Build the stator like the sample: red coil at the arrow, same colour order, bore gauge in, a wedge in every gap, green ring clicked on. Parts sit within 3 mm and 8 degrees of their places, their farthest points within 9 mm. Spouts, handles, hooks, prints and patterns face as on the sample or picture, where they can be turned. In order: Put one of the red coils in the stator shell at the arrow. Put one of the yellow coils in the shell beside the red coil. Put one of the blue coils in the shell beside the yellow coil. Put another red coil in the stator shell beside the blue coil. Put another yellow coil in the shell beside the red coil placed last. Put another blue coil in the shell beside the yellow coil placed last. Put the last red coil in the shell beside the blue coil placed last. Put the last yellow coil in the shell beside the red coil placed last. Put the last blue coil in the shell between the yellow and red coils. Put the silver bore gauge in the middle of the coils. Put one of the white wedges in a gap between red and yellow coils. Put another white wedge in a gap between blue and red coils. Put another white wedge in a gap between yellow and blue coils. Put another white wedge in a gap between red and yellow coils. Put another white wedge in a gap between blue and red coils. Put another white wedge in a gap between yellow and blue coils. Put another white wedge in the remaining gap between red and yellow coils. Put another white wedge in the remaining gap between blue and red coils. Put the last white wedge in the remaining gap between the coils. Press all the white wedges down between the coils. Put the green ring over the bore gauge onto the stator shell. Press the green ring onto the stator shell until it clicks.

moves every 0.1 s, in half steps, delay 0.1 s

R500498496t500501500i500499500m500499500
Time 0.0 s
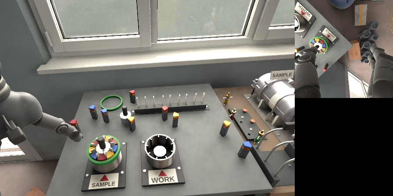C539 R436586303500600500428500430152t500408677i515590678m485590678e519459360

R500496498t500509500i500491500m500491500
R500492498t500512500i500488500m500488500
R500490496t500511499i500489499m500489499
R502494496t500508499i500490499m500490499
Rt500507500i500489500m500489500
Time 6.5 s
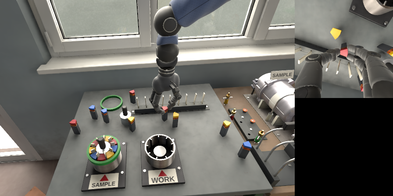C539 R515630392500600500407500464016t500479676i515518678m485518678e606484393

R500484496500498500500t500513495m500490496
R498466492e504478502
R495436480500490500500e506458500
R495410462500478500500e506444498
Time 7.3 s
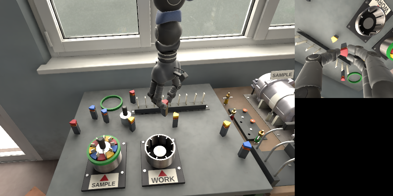C539 R513607376499600501425500434015t500480676i515518677m485518677e607469392

R484482381498426498500e448478498
R484492381498424498500e438488496
R488498384498428498500e438496496
R488498394498434500500e440498494
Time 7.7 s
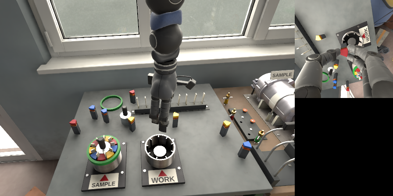C539 R510604347500600501478501403015t500480676i515518677m485518677e591463391

R489500416500448500500
R494506440500464500500
R497516466498482500500
R499522486498492500500
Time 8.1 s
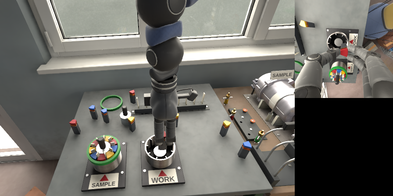C539 R508606334500600501507501400015t500480676i515518678m485518677e581464390

R500512496
R498500498
R498496496
hold
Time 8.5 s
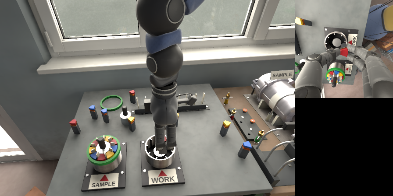C539 R508609334500600500508500400015t500480676i515518678m485518677e581466390

hold
R496496498498500498500
R494496500496500498500
R494500500
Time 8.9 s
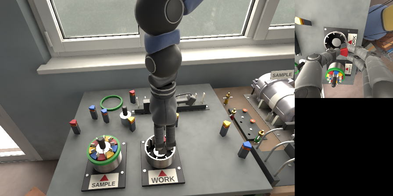C539 R507609334501600499508499400015t500480676i515518678m485518677e581466390

R496504498498498500500
R498512496
R500518496
R500526498e494516500
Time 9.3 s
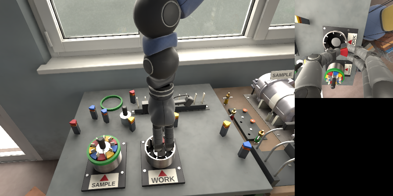C539 R507612334501600498509498400015t500480676i515518678m485518677e581469390

R500530498e494520500
R500534498
R500538496
R500538498
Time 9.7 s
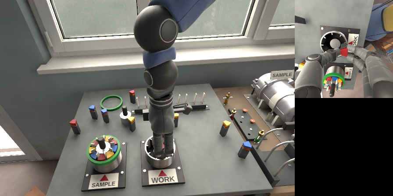C539 R507620334501600498509498400015t500480676i515518677m485518677e579475390

R500538498
R500530498
R500520496
R500508496
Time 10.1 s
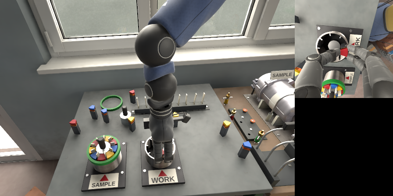C539 R507628334501600498509498400015t500480675i515518677m485518677e578481390

hold
R500500498
hold
R500502498t500509497i500492498m500492498
R500500498t500503499i500497499m500497499
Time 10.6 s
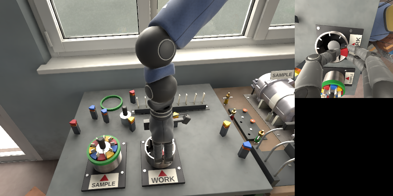C539 R507628334500600498509498400016t500480676i515518678m485518677e578481391

Rt500499500i500501500m500501500
R500498498t500498500i500502500m500502500
R500494498t500500499i500500499m500500499
R500484496t500499500i500501500m500501500e500486500
R498470498t500497500i500504500m500504500
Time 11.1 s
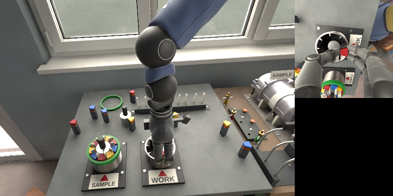C539 R507627334501600498509498400019t500478675i515520677m485520677e578480390

R494450502502496500500t500496500i500504500
R490438510500490500500t500497500i500504500
R477448531500478500500m500502500
R462468555500462500500t500499501e496460496
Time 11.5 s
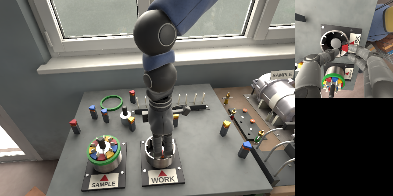C539 R505617336500600498514498401027t500474676i515524677m485524677e579471390

R447486576500448500500t500499501i500501501m500502501
R435494590502438500500t500499501
R432496597502434502500e470478491
R434496597502434502500e464478489
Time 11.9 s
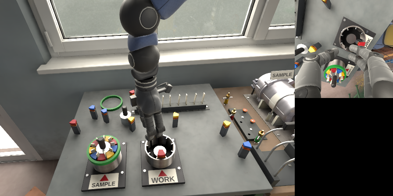C539 R493614354501600499553498415030t500473677i515525678m485526678e574464389

R437494590502436502500e476500495
R443496580502444502500e482522499
R460506558502458502500e482526499
R473514537504472502500e480516497
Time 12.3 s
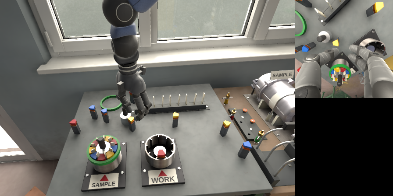C539 R482614372501600499582499443030t500473677i515525678m485526678e569465388

R489524516504486502500e486520499
R496524502e492524500
R500514496e496514500
hold
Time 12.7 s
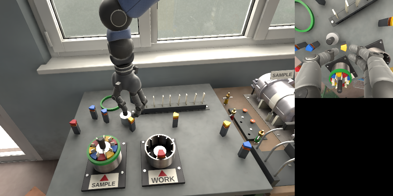C539 R478620377500600500589500454030t500473677i515525678m485526678e566468387

hold
hold
R498506496500502500500
R496518496
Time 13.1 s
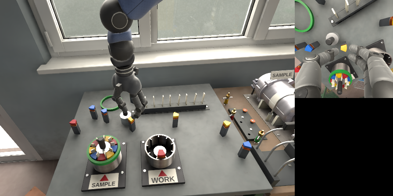C539 R478620377500600500589500454030t500473677i515525678m485526678e566469387

R498526496500502500500
R498530496t500504500i500495500m500495500
R500528496t500505500i500494500m500494500
R500524498t500505500i500494500m500494500
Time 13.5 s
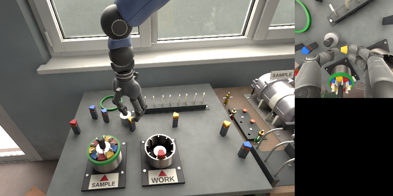C539 R477626376500600500588500453026t500475677i515523679m485524678e564474387

R500516498t500505500i500494500m500494500
R500510496t500505500i500494500m500494500
Rt500501499i500498499m500498499
R500500498t500506498i500495498m500495498
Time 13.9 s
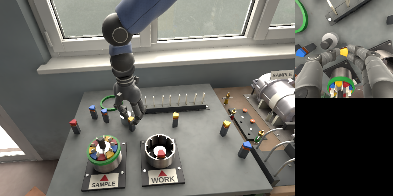C539 R477630376500600500588500453017t500479677i515518679m485519679e563476387

Rt500512495i500491496m500492496
Rt500516494i500489496m500489496
R500494498t500515494i500489496
R500482496i500488496m500489496
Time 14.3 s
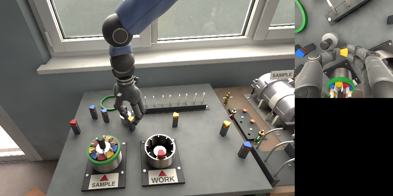C539 R477630377500600500588500453015t500480676i515518678m485518678e564476387

R502464494500502500500
R513432481500504500500
R529408463500508500500e536442505
R550400438500512500500e548436504
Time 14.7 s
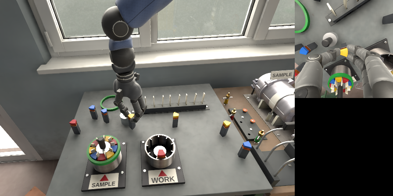C539 R480620374500600500587501451015t500480676i515518678m485518678e569467388

R569410417500516498500e560444506
R581440405498520498500e562472508
R584466401498522498500e556486508
R584486401498520498500e544502506
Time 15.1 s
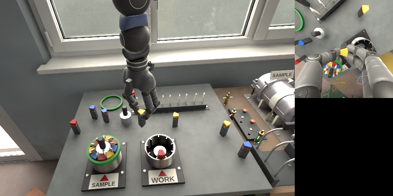C539 R495604357499600501580501440015t500480676i515518678m485518678e582459389

R581496407498520498500e534510505
R563502422498516498500e524514505
R546508442498512498500e514516503
R525516467
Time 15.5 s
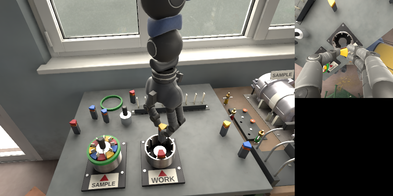C539 R510604341499600501572501430015t500480676i515518678m485518678e587460390

R509522486
R502514496
hold
R500496496
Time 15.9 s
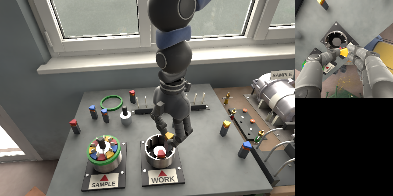C539 R513608337500600500570500429015t500480676i515518678m485518678e587464391

hold
hold
R498500498500500498500
R496506498498502496500
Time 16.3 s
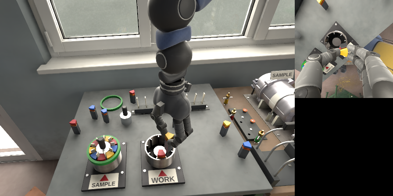C539 R513608337500600500570500429015t500480676i515518678m485518678e586464391

R496512496498502496500
R498518498500500498500
R500526498
R500530498
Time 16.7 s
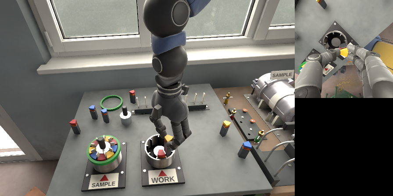C539 R513612337502600499570498428015t500480676i515518678m485518678e584468391

R500536496e504548504
R500538498e516568505
R500540498e514564505
R500538498
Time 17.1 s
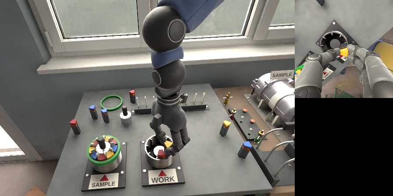C539 R513621337502600499570497428015t500480676i515518678m485518678e585479392

R500528498
R500518496
R500508496
hold
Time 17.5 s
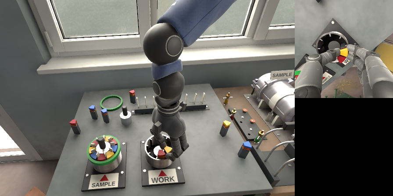C539 R513628337502600499570498428015t500480676i515518678m485518678e585483392

hold
Rt500511496i500491497m500491497
Rt500504499i500497499m500497499
R500496498t500499500i500501500m500501500
R500494498
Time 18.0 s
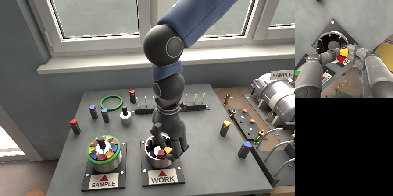C539 R513627337502600499570498428017t500479677i515519679m485519678e585483392

R500482498t500498500i500501500m500501500
R500468496t500498500i500502500m500502500
R508458496500496500500t500494500i500507500m500506500
R522456499500492500500t500496500e526464501
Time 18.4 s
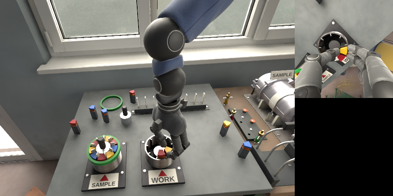C539 R514622337502600499570498429023t500476677i515522679m485522678e587480392

R550468502500486500500t500497500i500504500
R578486503500476500500
R604496506500468500500
R620498508500464500500e628496497
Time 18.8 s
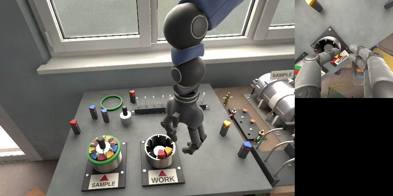C539 R530618338502600500581499442030t500473677i515526679m485526678e603475392

R626498507498462500500e642492491
R626498505500460500500e647494482
R620498506500462502500e649498472
R616500506500464500500
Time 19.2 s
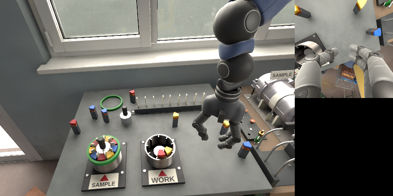C539 R557618341500600500595500468030t500473677i515526679m485526678e635474389

R610496506500466500500
R606498506500466500500
R586504505500472500500
R562510502502480500500e602534450
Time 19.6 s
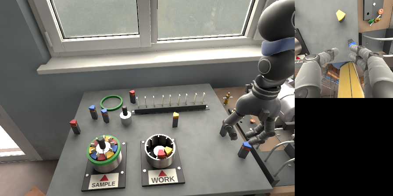C539 R580619343500600499600500492030t500473677i515526679m485526678e665476378

R532518501e567546465
R512526500500496498500e537546483
R500520500e516530493
Re510514494
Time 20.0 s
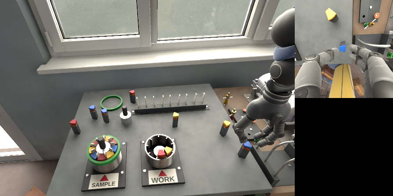C539 R584623343500600500600500497030t500473677i515526679m485526678e674484373

hold
hold
R496500496
R490504496500502500500e506518498
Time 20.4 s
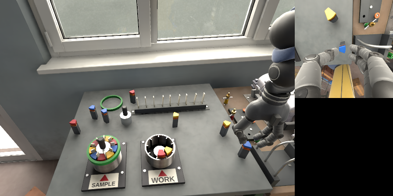C539 R584624343500600500600500497030t500473677i515526679m485526678e673485373

R490508496e508524496
R496512496t500504500i500494500m500495500e510522494
R500516498t500505500m500494500e514522491
R500520498t500505500i500493500m500494500e514528489
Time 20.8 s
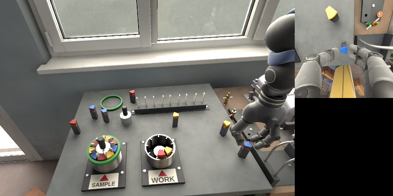C539 R583626343500600500600500496026t500475677i515523679m485524678e673488373

R500516496t500505500i500493500m500494500e516522491
R500510498t500505500i500493500m500494500e514514491
Rt500501500i500499499m500494500e514508491
Rt500506498i500495498m500496498
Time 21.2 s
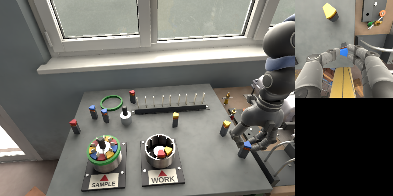C539 R583630343500600500600500496017t500478677i515518679m485518679e674493372

Rt500512495i500491496m500492496
Rt500516493i500487495m500490495
R498494496
R498482496t500515494m500489496
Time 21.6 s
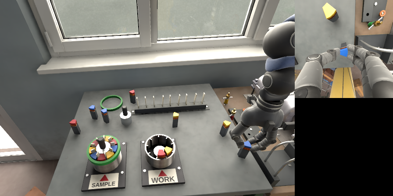C539 R583630343500600500600500496015t500480676i515517678m485518678e674493372

R494464496i500487495
R478434497
R454410498502502500500
R420400497e431454541
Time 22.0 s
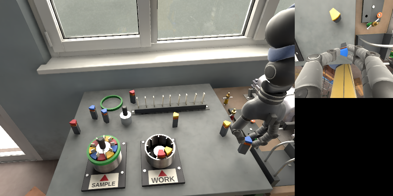C539 R578617343500600500600500495015t500480676i515517678m485518678e672489374

R394408498500502498500
R378436499500502498500e368462559
R374464499500504498500e360476553
R372482497500504500500e361490541
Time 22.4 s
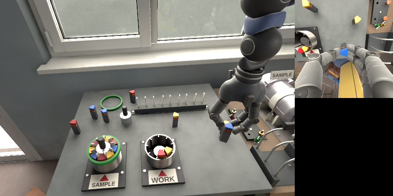C539 R554604343501600500600499493015t500480676i515517678m485518678e643480387

R372490497e367494531
R376496497500502500500e371498523
R380494498500504502500e380500512
R400502496e412510507
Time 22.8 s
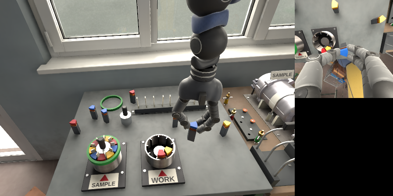C539 R526603343501600500600499491015t500480676i515517678m485518678e612479392

R428504497500502502500e438508502
R460512497
R486522499
R498514498
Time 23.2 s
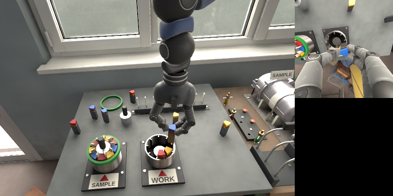C539 R516607343500600500599500490015t500480676i515517678m485518678e602482393

hold
hold
R498496496
hold
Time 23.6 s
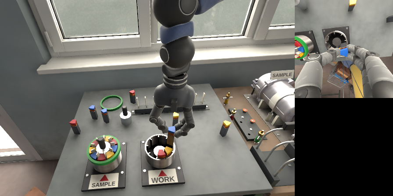C539 R516608342500600500599500490015t500480676i515517678m485518678e602482393

R500498498
R500504496500500496500
R498510496
R496516496500500496500
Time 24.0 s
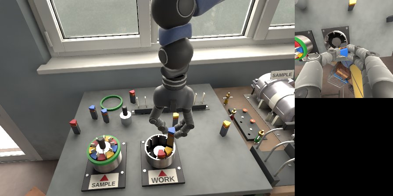C539 R516610342502600500599498490015t500480676i515517678m485518678e600484393

R500522496
R500528496
R500532496
R500536498
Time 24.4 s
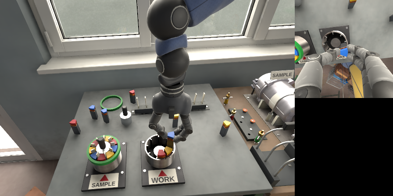C539 R515616342503600499599497490015t500480676i515517678m485518678e598488392

R500538498
R500540498
R500534498e502524498
R500526496e504516500
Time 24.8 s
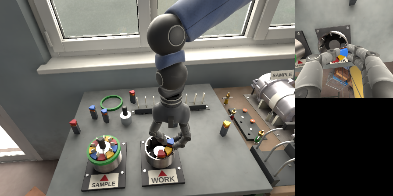C539 R516626342503600499599497490015t500480676i515517678m485518678e597495392

R500512498e506510500
R500502498e506504500
Re506502500
hold
